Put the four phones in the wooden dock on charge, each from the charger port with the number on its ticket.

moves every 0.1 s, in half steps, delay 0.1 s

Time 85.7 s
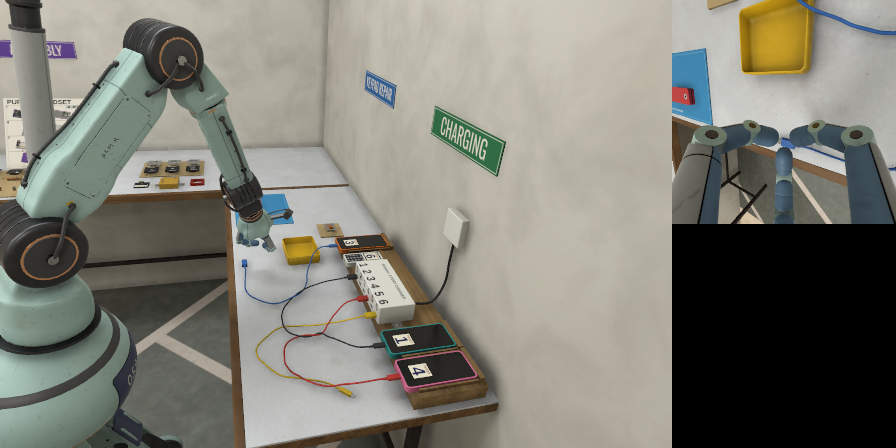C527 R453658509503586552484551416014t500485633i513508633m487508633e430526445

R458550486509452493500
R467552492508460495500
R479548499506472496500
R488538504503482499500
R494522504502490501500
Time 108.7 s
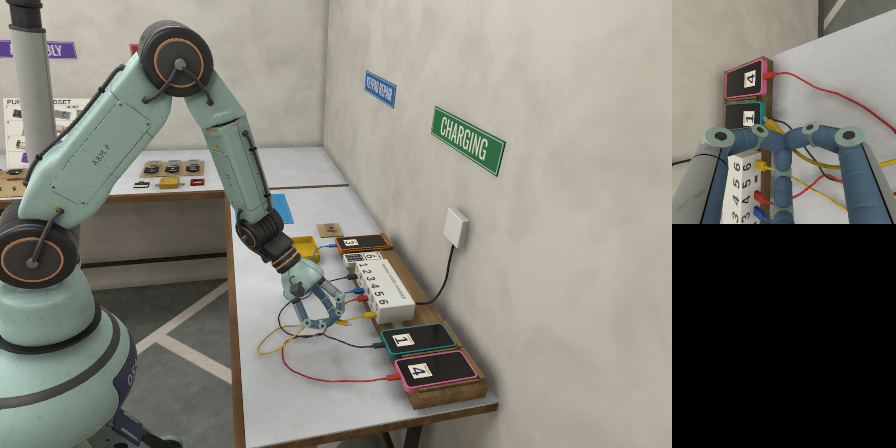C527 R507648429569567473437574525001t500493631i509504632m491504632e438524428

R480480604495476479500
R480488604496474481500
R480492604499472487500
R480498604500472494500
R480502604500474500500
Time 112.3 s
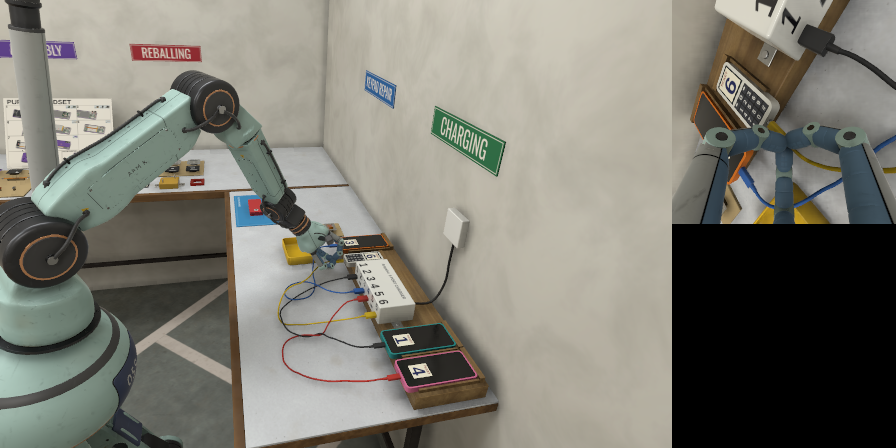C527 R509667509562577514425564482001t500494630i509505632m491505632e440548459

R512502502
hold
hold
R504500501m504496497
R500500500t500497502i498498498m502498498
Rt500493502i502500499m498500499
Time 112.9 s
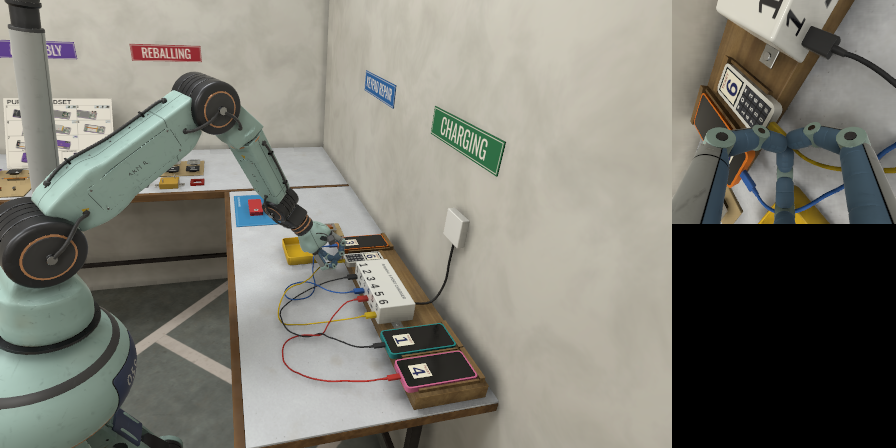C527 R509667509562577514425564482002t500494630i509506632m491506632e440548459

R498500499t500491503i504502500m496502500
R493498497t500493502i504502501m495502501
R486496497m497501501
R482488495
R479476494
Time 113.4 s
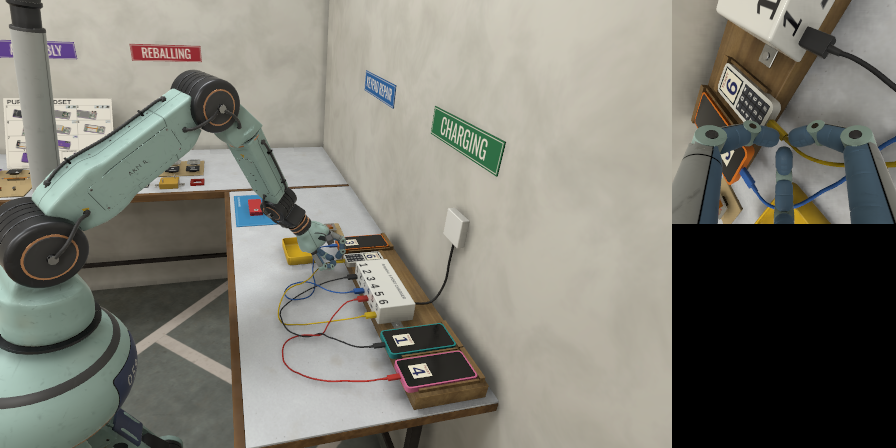C527 R507667508562577515425564482013t500485632i513507633m487507632e439546458

R477460493
R474450495499500497500t500494500i505503500m495503500
R469438492501500492500t500482502i515509500m485509500
R463428490503500486500t500481503i517510504m483510504
R459418489505500481500
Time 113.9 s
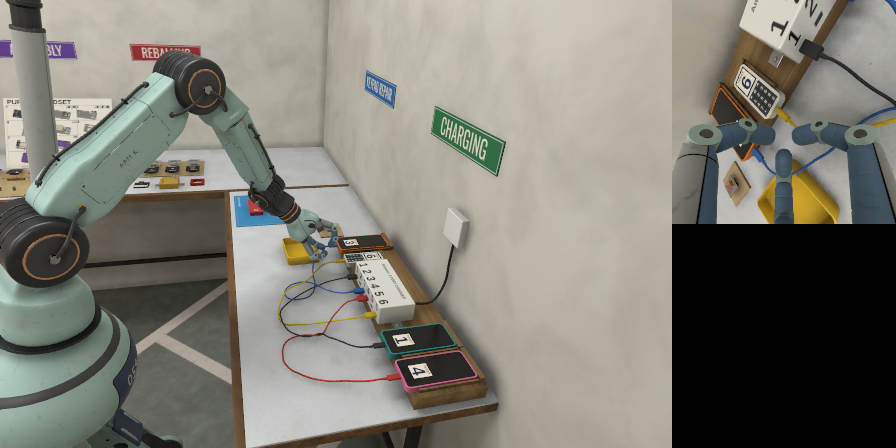C527 R500653506565574515428567483035t500474634i521512633m479512633e431533454

R457416490505500476500
R460424491504500478500
R467434492505502482500
R475448493502502488500
R481460495501500492500
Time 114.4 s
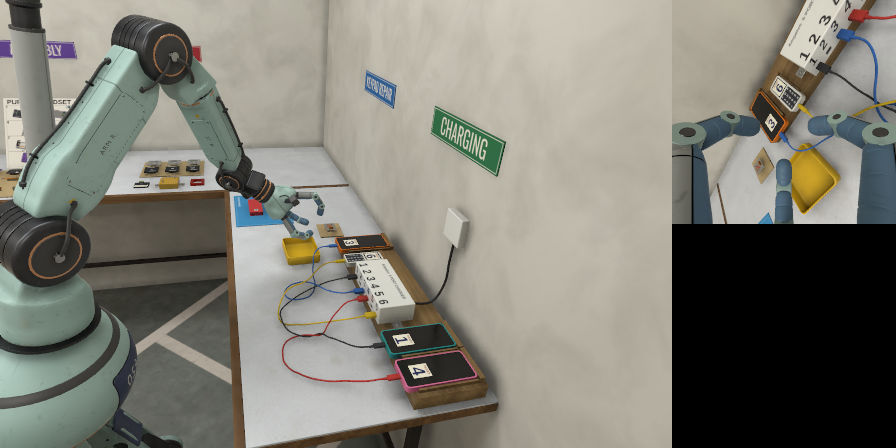C527 R490632504578560518442580486055t500465636i531518637m469518636e420522447

R488478498
hold
hold
hold
hold
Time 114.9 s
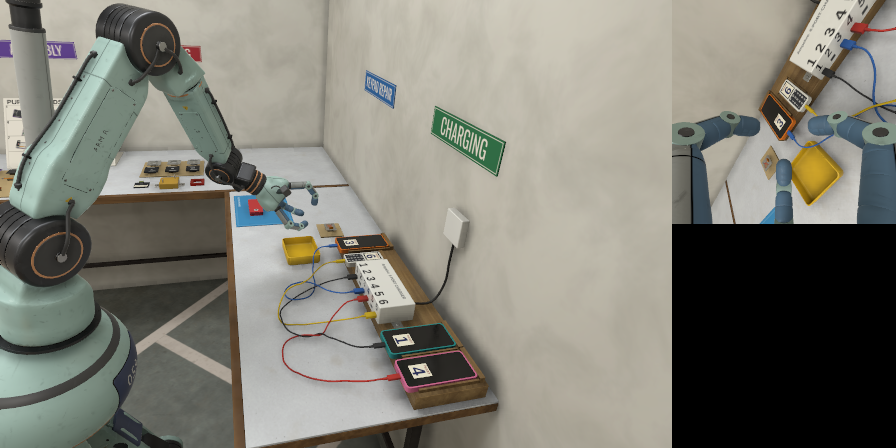C527 R488628503579558518444582486055t500465636i531518637m469518636e418520446

hold
hold
hold
hold
hold
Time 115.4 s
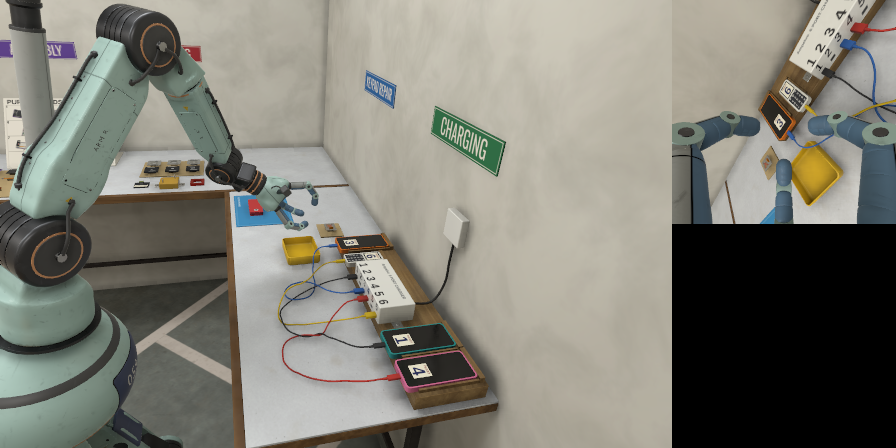C527 R488628503579558518444582486055t500465636i531518637m469518636e418520446

hold
hold
hold
hold
hold
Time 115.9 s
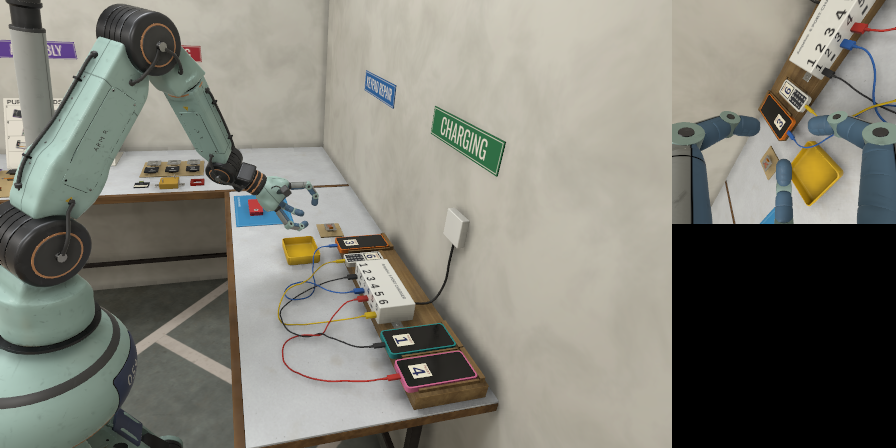C527 R488628503579558518444582486055t500465636i531518637m469518636e418520446

done
